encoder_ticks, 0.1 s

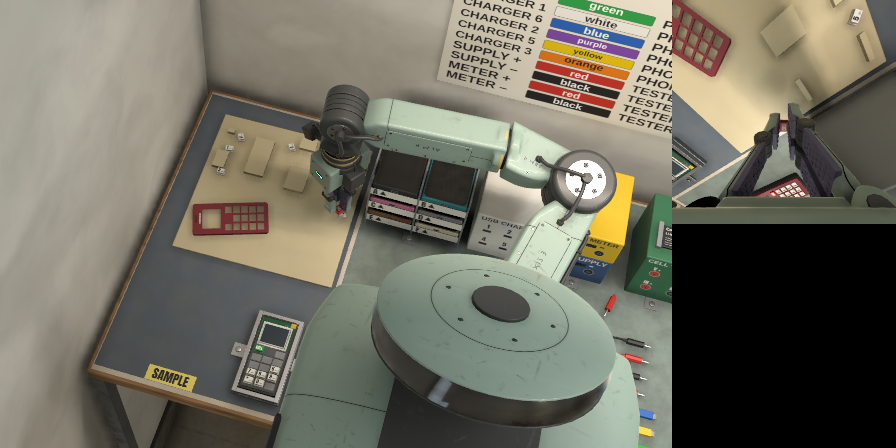R joints 25 106 -80 117 -72 91 40, 567 250 72, 1 0 -100, 81 -59 0, 9. Torso joints 577. Base. Camera -330 93 1525, 50 9 -86, 26 -97 5
2327,3249,1134,3375,1227,3086,2499,9,577,0,0,2048

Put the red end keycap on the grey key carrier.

2318,3226,1158,3410,1225,3110,2292,8,577,0,0,2048
